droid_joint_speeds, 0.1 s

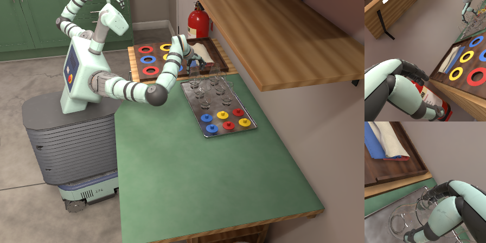R joints 104 90 -46 111 115 -97 69, 606 -267 105, 0 0 -100, 99 17 0, 66, tips 13 0 104, 18 78 106, 3 79 105. L joints 145 143 -71 117 162 -88 9, 396 387 222, 34 -25 -91, -73 53 -42, 52, tips 13 -7 105, 18 -71 106, 4 -72 106. Torso joints 31. Base. Camera 3 -1502 943, 30 70 -65, 92 -40 0

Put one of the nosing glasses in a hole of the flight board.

[0.00, 0.00, 0.00, 0.00, 0.00, 0.00, 0.00, 0.26, -0.001, 0.026, 0.000, 0.000, -0.020, 0.000, 0.000, -0.025, 0.000, 0.00, 0.00, 0.00, 0.00, 0.00, 0.00, 0.00, 0.36, 0.000, 0.000, 0.000, 0.000, 0.000, 0.000, 0.000, 0.000, 0.000, 0.000, 0.000, 0.000, 0.00]
